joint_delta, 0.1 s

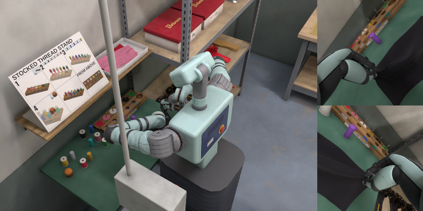R joints 47 68 -80 128 36 -76 113, 380 -220 85, 0 2 -100, 100 2 0, 0, tips 13 34 103, 19 46 105, 4 47 104. L joints 71 20 -95 110 62 -110 150, 361 -23 84, 0 0 -100, -100 -2 0, 0, tips 14 -38 103, 21 -46 106, 4 -44 103. Torso joints 314. Base. Camera -491 890 1544, 45 -54 -71, -78 -62 -2

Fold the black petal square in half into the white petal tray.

R420480589487512490439500t502517492i498486494m500495497 L424502556493464472446500t501484492i496515493m501502499 T522 B500500500
